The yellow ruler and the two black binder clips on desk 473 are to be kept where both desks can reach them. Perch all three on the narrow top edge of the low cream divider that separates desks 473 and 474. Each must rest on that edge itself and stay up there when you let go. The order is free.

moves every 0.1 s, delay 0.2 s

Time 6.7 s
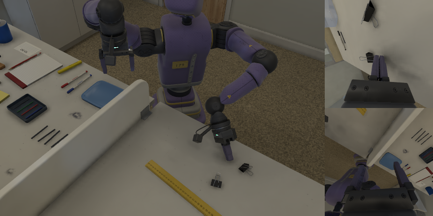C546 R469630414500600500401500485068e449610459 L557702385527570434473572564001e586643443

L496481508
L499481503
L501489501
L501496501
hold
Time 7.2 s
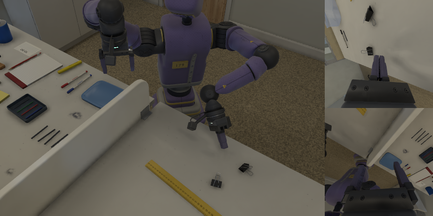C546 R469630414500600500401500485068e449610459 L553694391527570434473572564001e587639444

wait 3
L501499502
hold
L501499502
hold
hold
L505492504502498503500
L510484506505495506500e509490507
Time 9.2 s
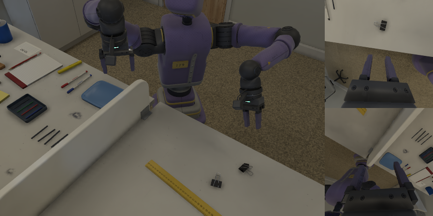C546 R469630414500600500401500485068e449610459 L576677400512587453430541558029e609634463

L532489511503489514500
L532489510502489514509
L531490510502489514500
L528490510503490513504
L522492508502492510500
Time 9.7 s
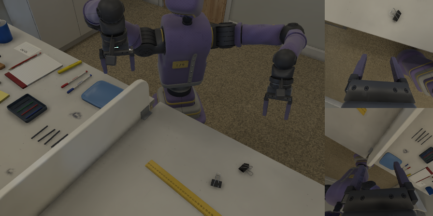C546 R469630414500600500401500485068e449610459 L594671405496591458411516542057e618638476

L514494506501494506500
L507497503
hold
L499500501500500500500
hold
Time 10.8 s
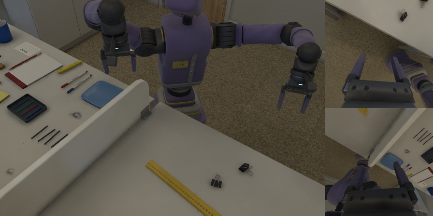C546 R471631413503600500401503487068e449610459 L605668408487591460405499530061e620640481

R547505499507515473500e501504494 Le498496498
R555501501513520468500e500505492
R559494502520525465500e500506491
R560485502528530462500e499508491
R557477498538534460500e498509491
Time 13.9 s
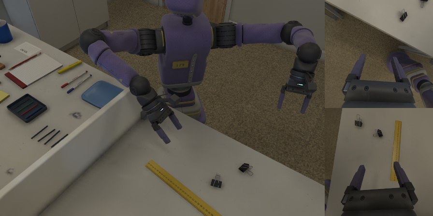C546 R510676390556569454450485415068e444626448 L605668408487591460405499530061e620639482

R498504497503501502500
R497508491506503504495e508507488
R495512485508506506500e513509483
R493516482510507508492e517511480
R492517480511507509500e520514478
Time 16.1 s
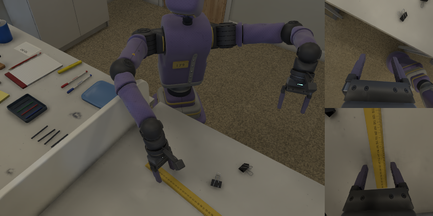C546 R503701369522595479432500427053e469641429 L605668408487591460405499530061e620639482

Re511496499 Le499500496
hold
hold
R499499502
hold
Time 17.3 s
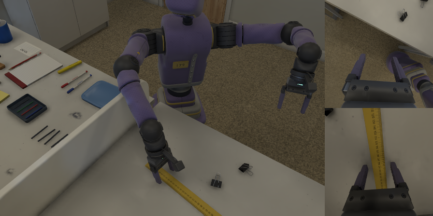C546 R503702369522595479432500427053e472638429 L605668408487591460405499530061e620639482

R499505502e500512498
R499505502
R499499502 L499499501
hold
hold
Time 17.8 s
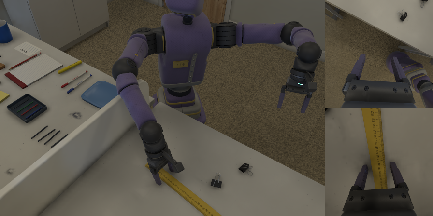C546 R503704369523595479432500427053e470641428 L605668409487591460405500530061e620640482

hold
hold
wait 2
R499499502500500500460
R499499502500500500460
R499499503500500500460
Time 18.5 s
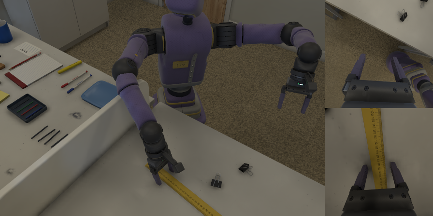C546 R503704369522595479432500427053e470641428 L605668408487591460405499530061e620640481

R499499503500500500462
hold
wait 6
R498499503
hold
hold
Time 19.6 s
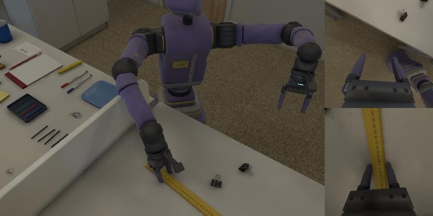C546 R503704369522595479432500427033e470641428 L605668408487591460405499530061e620640481

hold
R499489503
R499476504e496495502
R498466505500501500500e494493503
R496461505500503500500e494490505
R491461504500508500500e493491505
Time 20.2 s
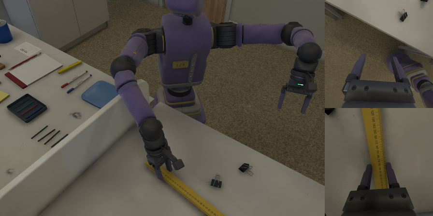C546 R503701369522595479432500427033e469639429 L605668408487591460405499530061e620640481

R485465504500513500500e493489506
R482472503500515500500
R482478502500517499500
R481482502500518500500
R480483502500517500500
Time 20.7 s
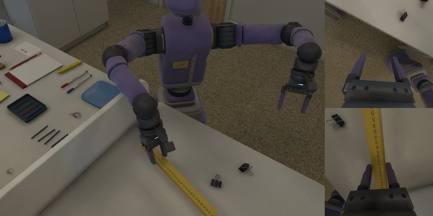C546 R497680371518595476420500440033e463631433 L605668408487591460405499530061e620640481

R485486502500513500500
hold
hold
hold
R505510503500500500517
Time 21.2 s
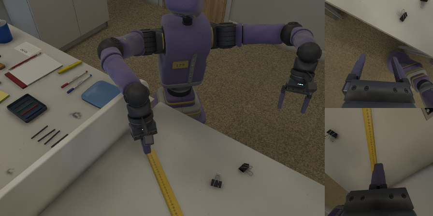C546 R490672371512595472407500462000e460627436 L605668408487591460405499530061e620640481

R511522504500501500540e503513493
R516533503499501500540
R518541501499501500540
R515541499500501499537
R510537497500501499500
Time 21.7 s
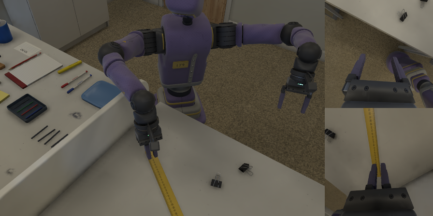C546 R494681371511595471407500463016e461631434 L605668408487591460405500530061e620640481

R505529496
R502521496
R500511498
hold
hold
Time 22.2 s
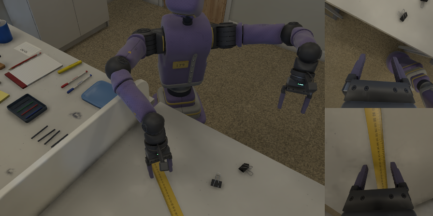C546 R499700369511595471407500464053e465640430 L605668408487591460405499530061e620640481

hold
Re507496498
Re511491499 Le498498496
Re512491499
hold
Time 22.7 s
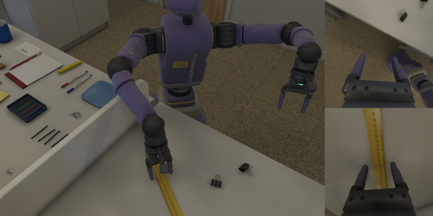C546 R500701368511595471407500464053e466640429 L605668408487591460405499530061e620640481

Re507497500
hold
hold
hold
R499501502
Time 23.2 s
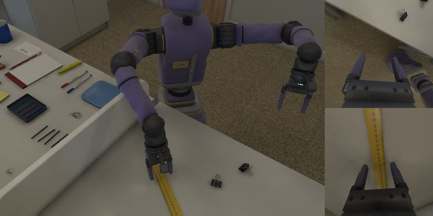C546 R500701368511595471407500464053e470635430 L605668408487591460405499530061e620639482

R499503502
R499505502e501510497
R499505502e499511498
R498505502e500511497
R498505503e501509497
R499505502e501508498
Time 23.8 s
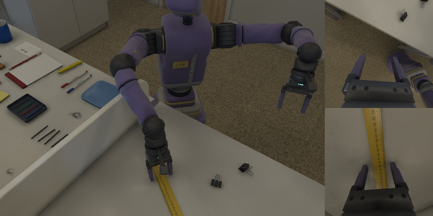C546 R500703368511595471407500464053e469638429 L605668408487591460405499530061e620639482

R500505502e503509498
R499499502e503504498
Re504503498 L499499500
hold
hold
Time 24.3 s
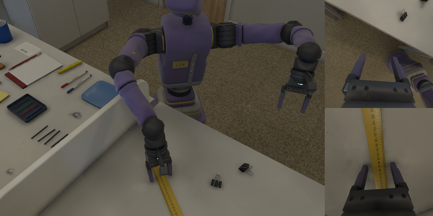C546 R499704369511595471407500464053e468639429 L605668408487591460405499530061e620639481

hold
hold
hold
R499499502500500500460
R499499502500500500460
R500499502500500500460
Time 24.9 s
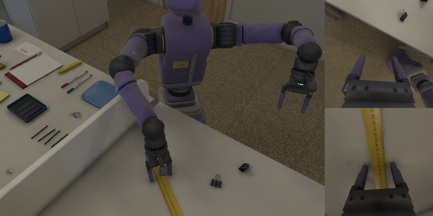C546 R499704368511595471407500464053e468639429 L605668408487591460405499530061e620639482

R500500502499500500462
R499500502
R499500502500500500500
hold
hold
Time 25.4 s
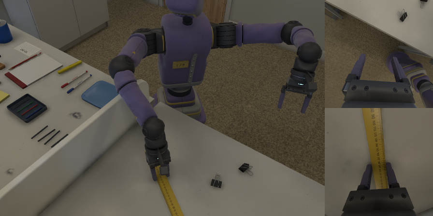C546 R499704369511595471407500464033e468639429 L605668408487591460405499530061e620639482

R499489503e499502499
R498477503e495498502
R497467504500501500500e493495504
R495461505500503500500
R489459504500507500500
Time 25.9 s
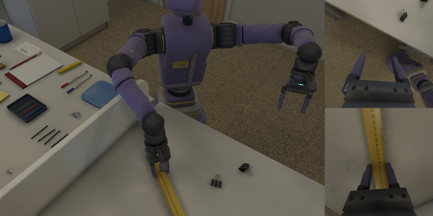C546 R499698369511595471407500464033e466638430 L605668408487591460405499530061e620639481

R483460503500511500500
R479465502500514500500
R475471501500516500500
R474474501500517500500
R474474501500517500500
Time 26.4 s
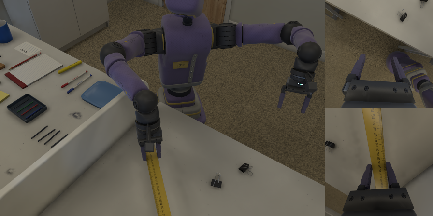C546 R491677370506595470402500483033e462630434 L605668408487591460405499530061e620639481

R474474502500517500500
R474474502499517501500
R474474501499517501500
R474475501500517500500
R473477502500517500500
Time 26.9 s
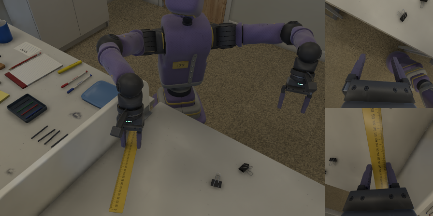C546 R477663370495595469401500515033e460625438 L605668408487591460405499530061e620639481

R472480503500517500500
R469487503500517501500
R466493503500517501500
R465499505500515500500
R467503508499512501500
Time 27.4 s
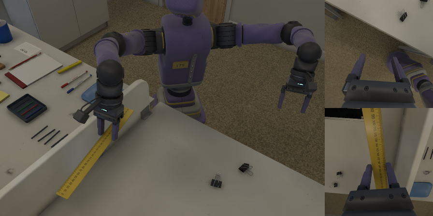C546 R463653370487595472410500543033e462623438 L605668408487591460405499530061e620639481

R474504511499507501500
R483503512500503500500
R491502509
hold
hold
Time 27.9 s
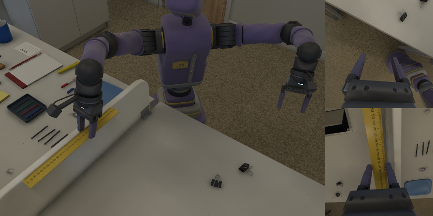C546 R447654374482595475420500559033e456624440 L605667408487591460405500530061e620639481

R501500502
hold
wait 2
R501500503
hold
hold
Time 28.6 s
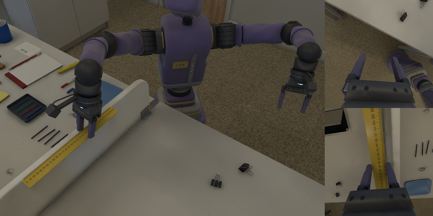C546 R447654374482595475419500559033e456624440 L605667408487591460405500530061e620639481

hold
R492503508
R483506515
R479508518
R480510517e479512510
R487511512
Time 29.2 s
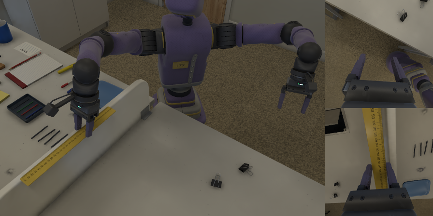C546 R445655375482595475419500559033e450625443 L605668408487591460405499530061e620639481

R494510506
R499507503
R500502502500500500520
hold
hold
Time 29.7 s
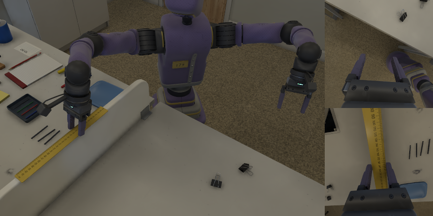C546 R438660381482595475419500559033e443629448 L605668408487591460405500530061e620639481

hold
hold
hold
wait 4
R502488501
R506476501500499500500
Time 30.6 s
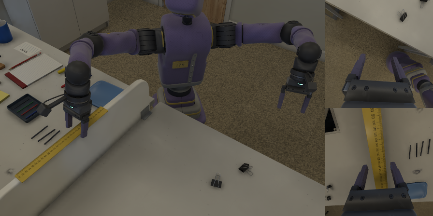C546 R438661381482595475419500559053e443629448 L605667408487591460405500530061e620639481

R518471501499495501500
R531473501498491501500
R542483501497488501500
R549494500497486501503
R552501499497485501500e512494494
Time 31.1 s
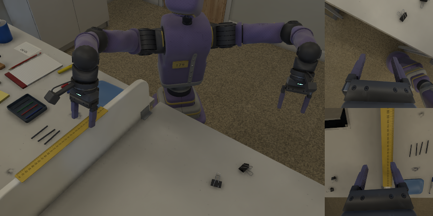C546 R448648380483594472414500551053e447624446 L605667408487591460405500530061e620639481

R554505499497485501500
R553507500497485500500
R552511500497484499500
R551515500497484499500
R550518500497484499500e517502488
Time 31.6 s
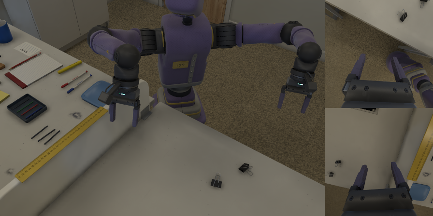C546 R476650379490592462403500525056e452622444 L605668408487591460405500530061e620639481

R549521500497485499500e519503487
R549522500497485499503e520506486
R549522500497485498500e522508485
R549523500497484498500e523510485
R548523500497484498500e526512484
